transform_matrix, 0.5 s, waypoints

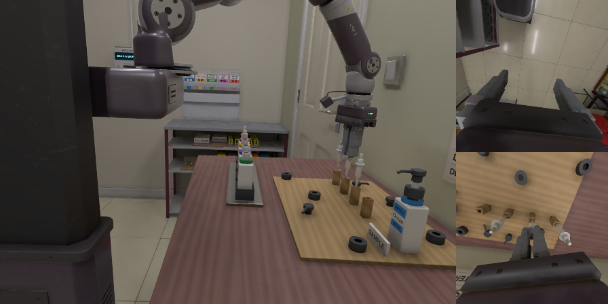R 186 -659 132, 0 0 -100, 95 31 0, 12. L 442 245 273, 0 0 -100, 0 100 0, 94. Base. Camera -554 -312 310, 97 -2 -25, -1 -100 4
right matrix: -0.315 0.949 0.002 0.186 0.949 0.315 -0.003 -0.659 -0.003 0.001 -1.000 0.132; gripper: 0.012
left matrix: -1.000 0.000 -0.002 0.442 0.000 1.000 0.001 0.245 0.002 0.001 -1.000 0.273; gripper: 0.094
base: 0.000 0.000 0.000

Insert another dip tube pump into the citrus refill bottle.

right matrix: -0.315 0.949 -0.006 0.189 0.949 0.315 0.004 -0.651 0.005 -0.005 -1.000 0.187; gripper: 0.008
left matrix: -1.000 0.000 -0.002 0.442 0.000 1.000 -0.001 0.245 0.002 -0.001 -1.000 0.273
base: 0.000 0.001 0.000
